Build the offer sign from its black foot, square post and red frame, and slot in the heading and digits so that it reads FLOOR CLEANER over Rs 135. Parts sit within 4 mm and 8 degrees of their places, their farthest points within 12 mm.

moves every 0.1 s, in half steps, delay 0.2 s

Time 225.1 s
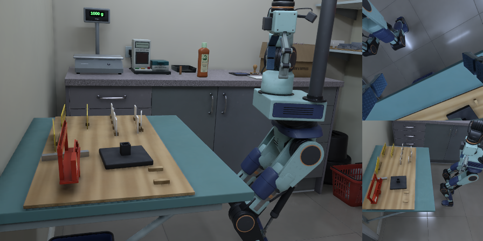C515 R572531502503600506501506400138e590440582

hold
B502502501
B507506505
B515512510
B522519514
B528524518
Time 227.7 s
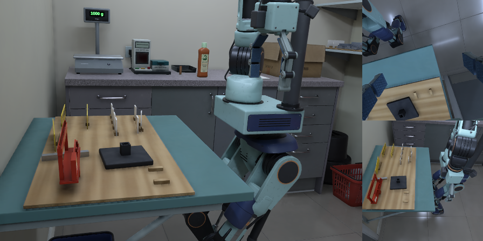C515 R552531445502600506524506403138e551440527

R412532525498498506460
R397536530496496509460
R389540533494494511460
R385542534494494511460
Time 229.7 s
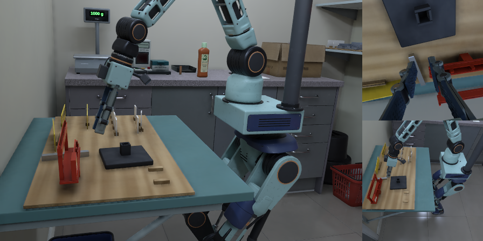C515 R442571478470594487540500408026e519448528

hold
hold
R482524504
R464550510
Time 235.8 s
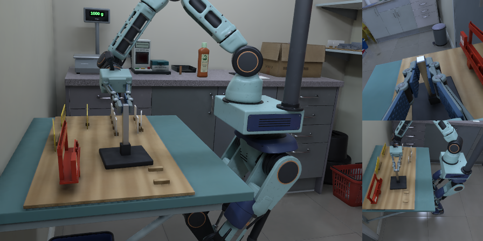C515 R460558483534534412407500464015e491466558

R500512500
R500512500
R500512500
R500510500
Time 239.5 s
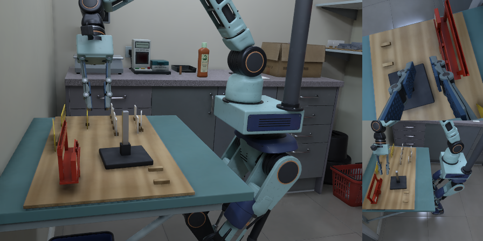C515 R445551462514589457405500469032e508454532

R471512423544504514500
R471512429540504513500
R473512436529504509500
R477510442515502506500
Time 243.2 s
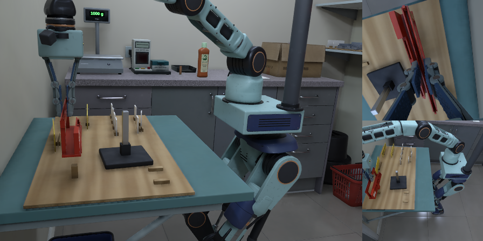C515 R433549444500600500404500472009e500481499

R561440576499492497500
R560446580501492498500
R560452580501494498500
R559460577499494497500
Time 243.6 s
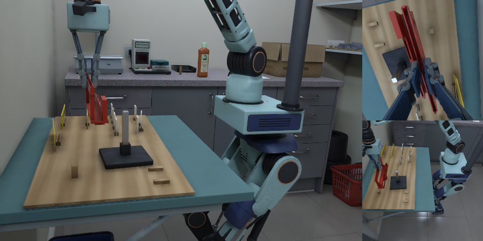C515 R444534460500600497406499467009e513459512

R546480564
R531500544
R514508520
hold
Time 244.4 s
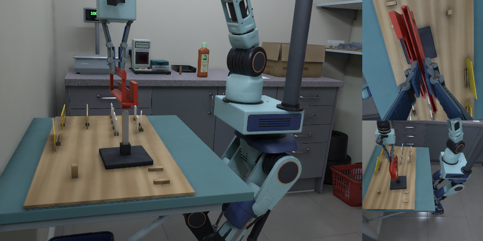C515 R456528477501600497407500464009e528445526

R500508500499500502500
R501512498
R501510498
R500510500
R500510500
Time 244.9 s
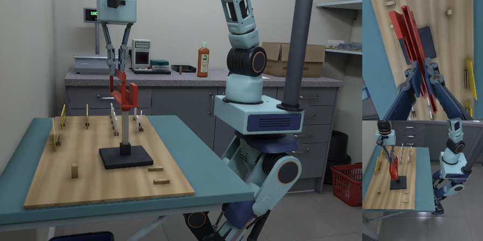C515 R456530477500600496407499464009e529445527

R502512501
R502514501
R504518501499500502500
R504522501
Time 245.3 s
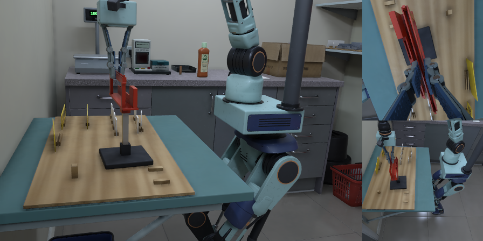C515 R456532477500600496407499464009e528445526

R504524501499500504500
R502528501
R504532501
R504536500501500503500
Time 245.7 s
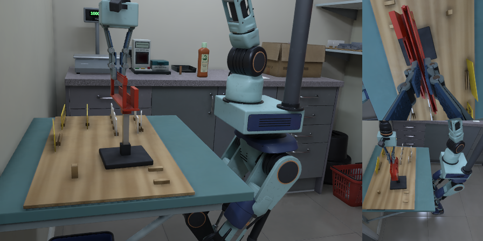C515 R457532477499600495407497464009e529444527

R504538500
R502540501
R502542501
R502542501
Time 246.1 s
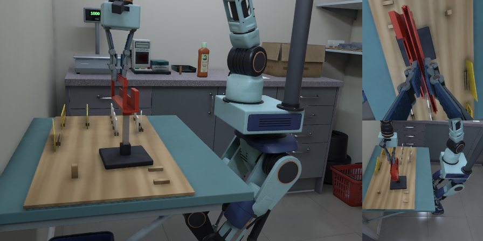C515 R457533477497600495407496464009e530444527

R504542501
R504542501
R504542501500500500500
R504544500
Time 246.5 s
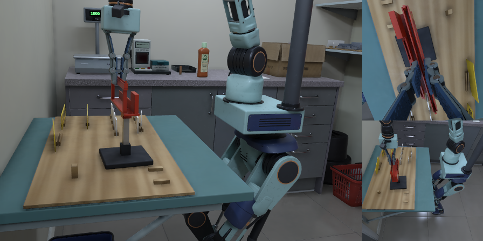C515 R457536477497600495407496464009e530444527

R504542500
R504542500502500501500
R504544501
R498502499501500498500
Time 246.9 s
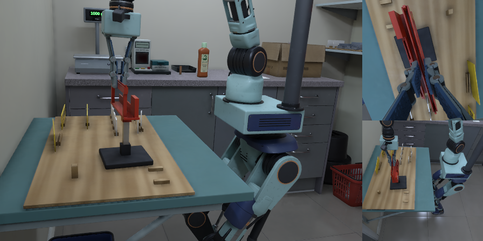C515 R457538477497600494407495464009e530444527

hold
hold
hold
hold
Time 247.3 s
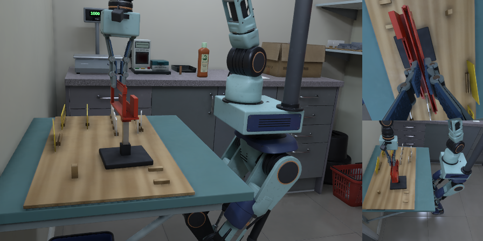C515 R457538477497600495407495464009e530444527

hold
R504502501503500499515
hold
hold
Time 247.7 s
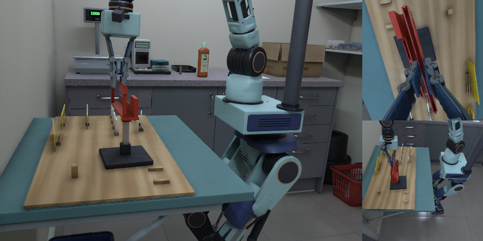C515 R457538477497600494407495464009e530444527

hold
hold
hold
hold
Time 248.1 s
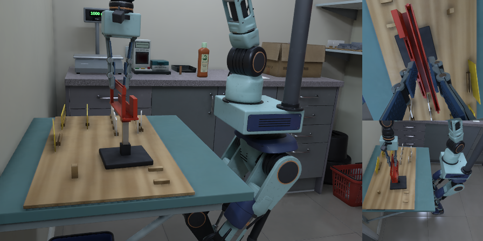C515 R457538477497600496407496464024e530444527

R498478499
R491456501
R460452515
R425466530501500498500
R401488538
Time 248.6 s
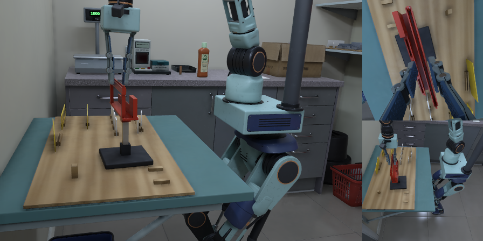C515 R457533477497600495407496464024e530444528

R391508540501500498500
R393534541503500499500
R398558539503500499500
R408574536503500499500
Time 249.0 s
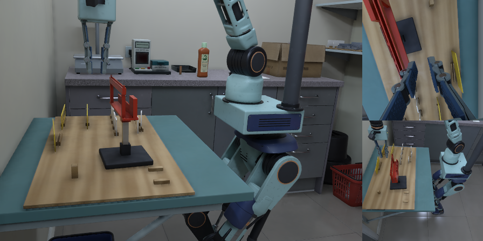C515 R438530485498600496407497464024e518450525

R415580534
R418586531502498501500
R420592530502498501500
R423594529502500501500
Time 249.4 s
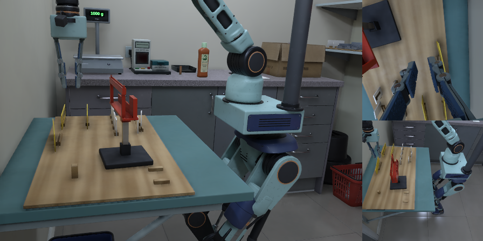C515 R417544493500600499407500464024e500464522

R428590526502500501500
R443576521
R458558514
R478528509
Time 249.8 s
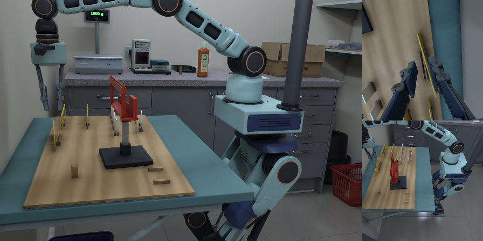C515 R401563499502600501407502463024e484484523

hold
R498498499
hold
hold
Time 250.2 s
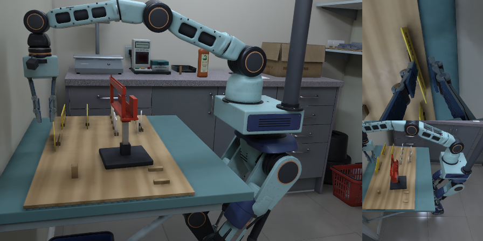C515 R395571501501600501407502462024e479493524

R514510520
R526522540
R525532537
R512540519
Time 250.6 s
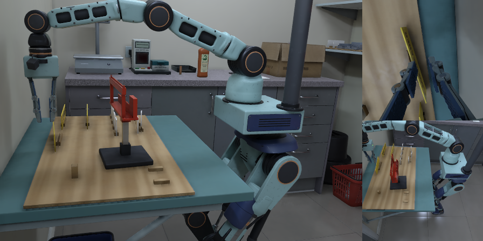C515 R396572502501600501407501462024e480491524

R504542506
R501534503
R502520501
R500508500
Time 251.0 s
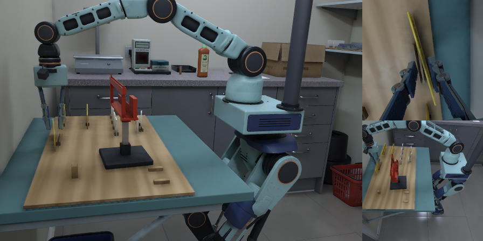C515 R399580508501600501407501463024e481486526

hold
hold
R500500500500500500476
hold
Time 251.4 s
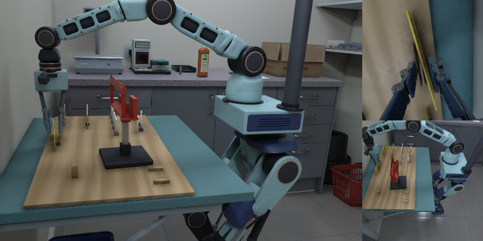C515 R399582508501600501407501463024e481487526

hold
hold
hold
hold
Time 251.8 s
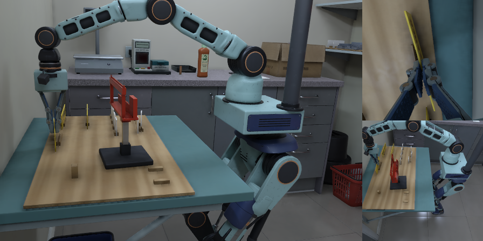C515 R399583508501600501407501463002e481487526

hold
hold
R502474501
R502448501500496500500
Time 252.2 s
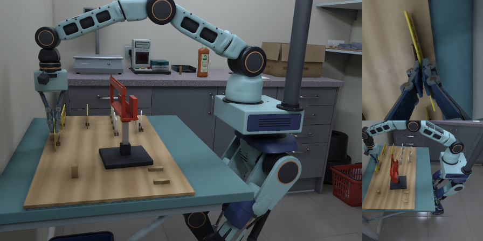C515 R399583508501600501407501463001e481487526

R505424498500476500500
R508416495500456500500
R512420492500442500500
R516430491500434500500
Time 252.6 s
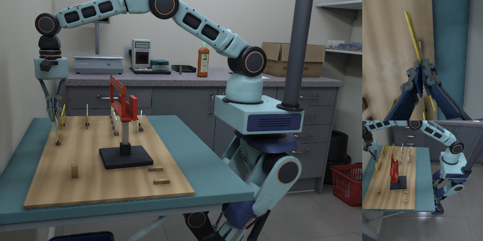C515 R400571508500600501412501452001e483483526

R520438486500430500500
R525442484500430500500
R530446481500430500500
R535448481500430500500
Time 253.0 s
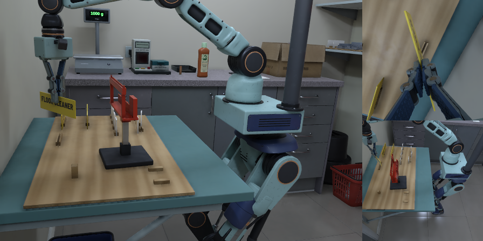C515 R404556505500600501446501416001e487475528

R538452478500432500500
R543456476501432498500
R547460473501430498500
R547462473500430500500
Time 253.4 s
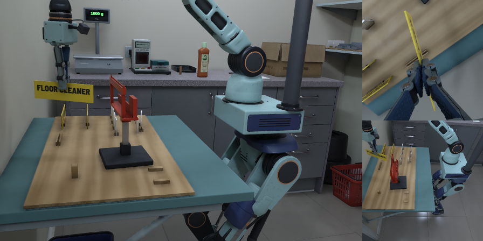C515 R412545501499600501495501400001e494467530

R548464473498430499500
R548464473498430499500
R548464473501430498500
R548464473501430498500
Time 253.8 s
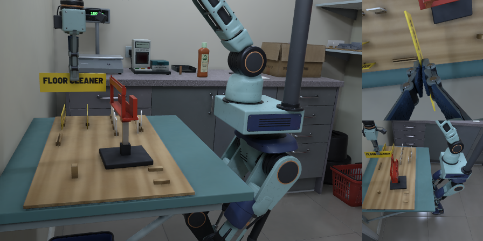C515 R422537495498600501546501411001e502459532

R548466473500430500500
R548464475500430500500
R548464473500430500500
R547464471501430498500
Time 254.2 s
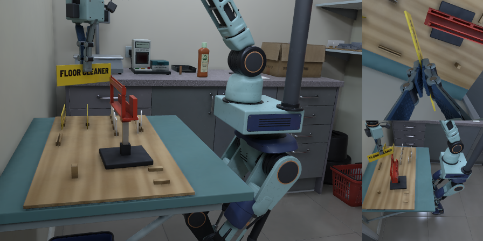C515 R433529489498600500584502446001e509453534

R548466473501432498500
R549466471498430499500
R557470468498432499500
R560478465500438500500
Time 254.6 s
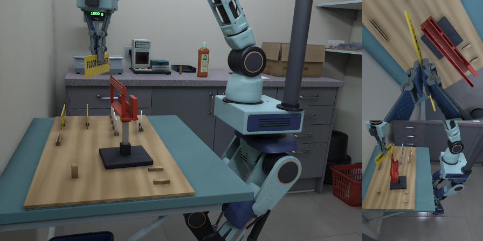C515 R443521483498600500600502496001e515449535

R552504470500458500500
R535526481501480498500
R516524491501492498500
R505510498
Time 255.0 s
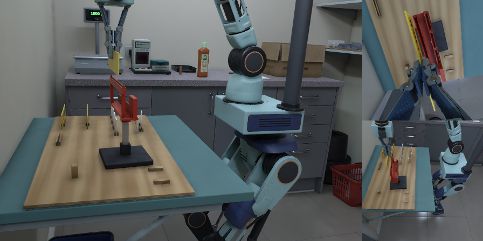C515 R455519477498600499594502534001e521445536

hold
hold
R500500500
R503504499
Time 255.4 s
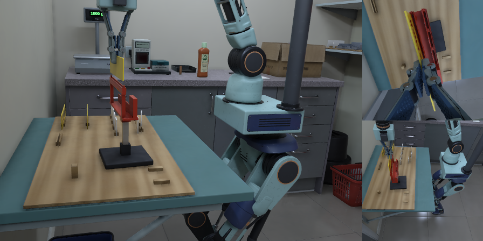C515 R456522476499600499593501536001e521445536

R504508500500502500500
R504510500
R502510501
R500510500
R500512500
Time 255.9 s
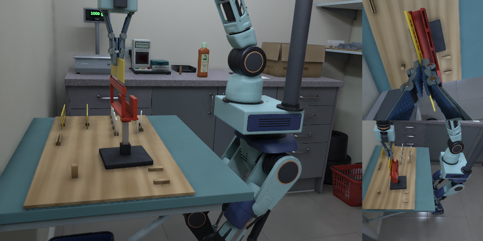C515 R457523476499600499594501535001e522445536

R500512500
R500512500
R500510500
R500510500
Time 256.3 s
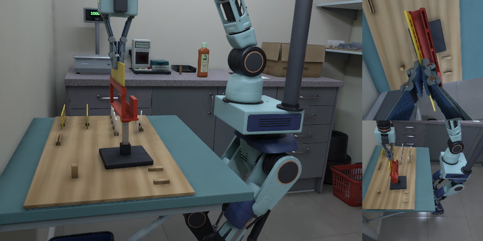C515 R457526476499600499594501535001e521445536

hold
hold
hold
R500500500500500500518
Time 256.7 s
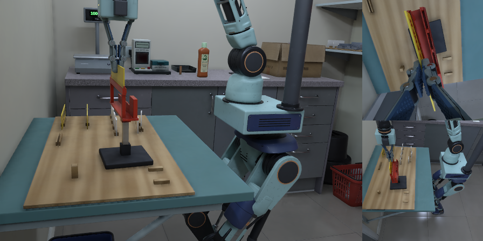C515 R456528476499600499594501535001e521445536

hold
hold
hold
hold
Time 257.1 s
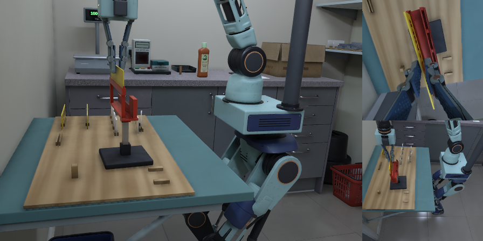C515 R456528476499600499594501535016e521445536

hold
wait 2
R501478503
R502456507
R503450533
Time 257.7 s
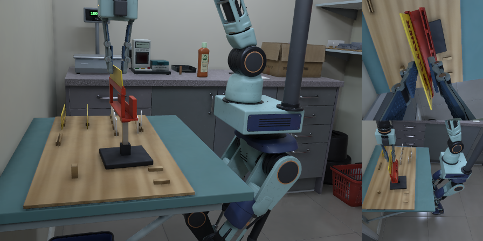C515 R457527476499600500594501535024e521445536

R504462568500502500500
R506478598500504500500
R507498612500504500500
R508524610501504498500
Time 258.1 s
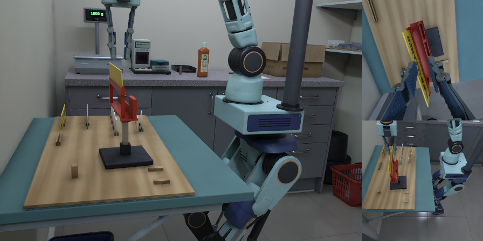C515 R457518486499600499594502534024e526443540

R506548603501504498500
R505566596501506498500
R506574588
R506582581503504499500
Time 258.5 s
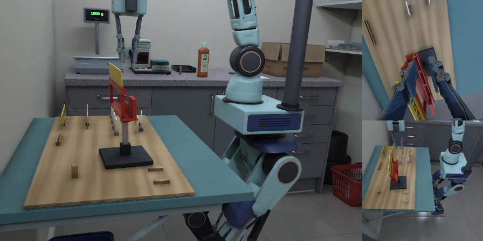C515 R459525510499600499595501531024e537439547

R507588579503506499500
R507590573
R506590569500504500500
R504592568502504501500
